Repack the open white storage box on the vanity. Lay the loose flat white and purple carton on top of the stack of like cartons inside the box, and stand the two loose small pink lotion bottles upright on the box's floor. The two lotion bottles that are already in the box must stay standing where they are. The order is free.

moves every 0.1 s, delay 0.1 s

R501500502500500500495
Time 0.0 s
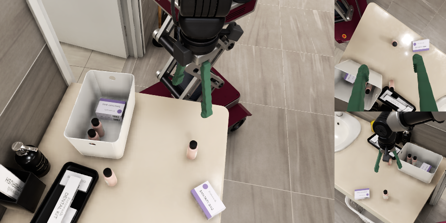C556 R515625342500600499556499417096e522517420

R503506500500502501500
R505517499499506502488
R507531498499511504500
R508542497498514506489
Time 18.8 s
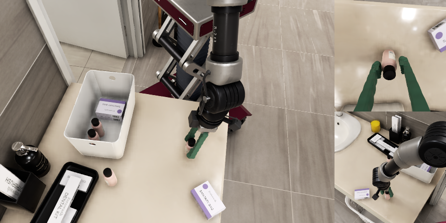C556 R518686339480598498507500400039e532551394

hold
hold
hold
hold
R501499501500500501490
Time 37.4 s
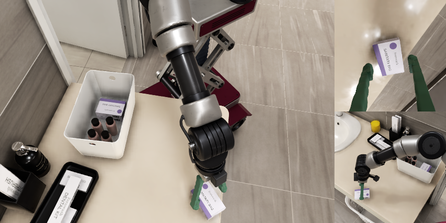C556 R530691302510598484587499550076e505584387

R501509501
R501503502
hold
hold
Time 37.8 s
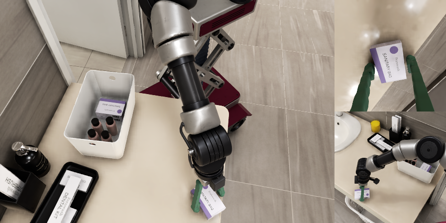C556 R530695302510598483587500550070e505585387

hold
R501499502500500500485
hold
hold
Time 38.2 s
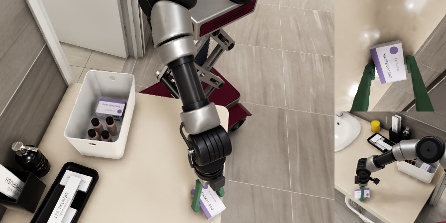C556 R530695302510598483587500550059e505586387

R502498501500500501493
hold
R502499502500500500500
R501499502
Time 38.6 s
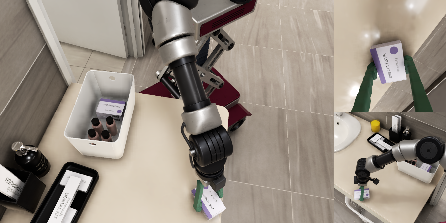C556 R530695302510598483587500550058e506586387

hold
hold
R501488502
R499477504500501500500
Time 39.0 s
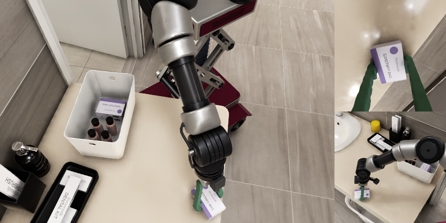C556 R530692302510598483587500550058e505584387

R493470509500503500500
R489470513500506500500
R488477514500511500500
R489485514501516501500e488490507
